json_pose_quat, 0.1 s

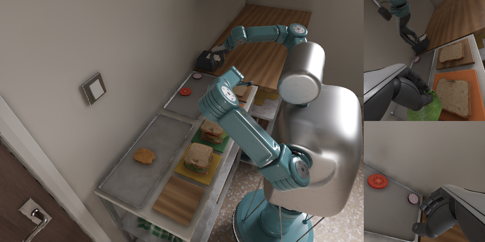R 556 -385 142, 0 1 -100, 94 -33 0, 33, tips 15 23 125, 21 71 125, 5 70 126. L 439 -149 119, 0 0 -100, -66 75 0, 0, tips 16 -40 123, 21 -55 125, 4 -55 124. Base. Camera 199 718 864, 34 -62 -71, -90 -44 -4
{"right": {"position": [0.556, -0.385, 0.142], "rotation": [0.003, -0.816, -0.579, -0.002], "gripper": 0.033, "thumb": [0.015, 0.023, 0.125], "index": [0.021, 0.071, 0.125], "middle": [0.005, 0.070, 0.126]}, "left": {"position": [0.439, -0.149, 0.119], "rotation": [0.000, -0.350, 0.937, 0.000], "gripper": 0.000, "thumb": [0.016, -0.040, 0.123], "index": [0.021, -0.055, 0.125], "middle": [0.004, -0.055, 0.124]}, "base": [0.000, 0.000, 0.000]}

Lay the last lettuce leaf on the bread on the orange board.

{"right": {"position": [0.556, -0.385, 0.143], "thumb": [0.016, 0.023, 0.125], "index": [0.021, 0.070, 0.126], "middle": [0.005, 0.071, 0.125]}, "left": {"position": [0.422, -0.190, 0.099], "rotation": [0.000, -0.347, 0.938, 0.000], "thumb": [0.016, -0.046, 0.121], "index": [0.020, -0.050, 0.123]}}
